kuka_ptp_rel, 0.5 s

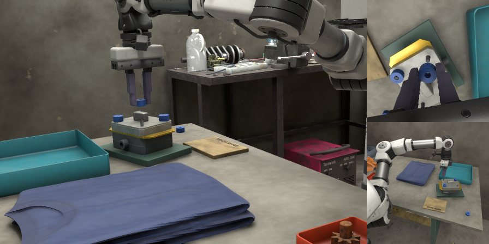R joints -51 112 83 98 67 93 -162, 735 -19 147, 1 0 -100, 92 39 1, 24. Torso joints 583. Base. Camera 696 1056 328, -5 -97 -22, -100 6 -6

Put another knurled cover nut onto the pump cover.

PTP_REL {A1 -0.20, A2 -1.51, A3 1.98, A4 1.90, A5 1.77, A6 -2.24, A7 -0.77}
GRIP(0.0)
